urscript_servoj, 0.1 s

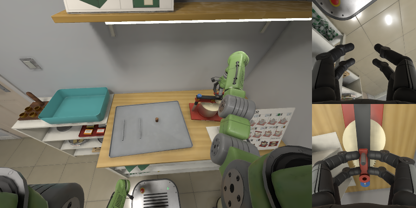R joints 27 48 39 18 49 -133 31, 615 -474 1078, 0 -1 -100, 99 -16 0, 11, tips 18 -14 129, 18 13 129, -18 14 129, -18 -14 129. L joints -2 -17 -13 71 147 57 148, 130 255 546, -10 24 -97, -83 51 21, 40, tips 18 28 147, 18 -28 147, -18 -28 147, -18 28 147. Torso joints 781. Base. Camera 109 -7 1623, 64 -4 -77, -7 -100 0
servoj([0.4729, 0.8450, 0.6771, 0.3219, 0.8519, -2.3284, 0.5465]) # right
rq_move(232) # right
set_thumb([0.018, -0.014, 0.129]) # right
set_index([0.018, 0.013, 0.129]) # right
set_middle([-0.018, 0.014, 0.129]) # right
set_ring([-0.018, -0.014, 0.129]) # right
servoj([-0.0337, -0.2983, -0.2185, 1.2343, 2.5576, 0.9903, 2.5748]) # left
rq_move(174) # left
set_thumb([0.018, 0.028, 0.147]) # left
set_index([0.018, -0.028, 0.147]) # left
set_middle([-0.018, -0.028, 0.147]) # left
set_ring([-0.018, 0.028, 0.147]) # left
set_torso([0.781])
set_base([0.000, 0.000, 0.0000])

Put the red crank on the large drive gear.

servoj([0.4731, 0.8434, 0.6692, 0.3264, 0.8462, -2.3191, 0.5401]) # right
rq_move(255) # right
set_thumb([0.018, -0.008, 0.126]) # right
set_index([0.018, 0.004, 0.124]) # right
set_middle([-0.018, 0.004, 0.123]) # right
set_ring([-0.018, -0.002, 0.123]) # right
rq_move(175) # left
set_base([0.000, 0.000, -0.0001])
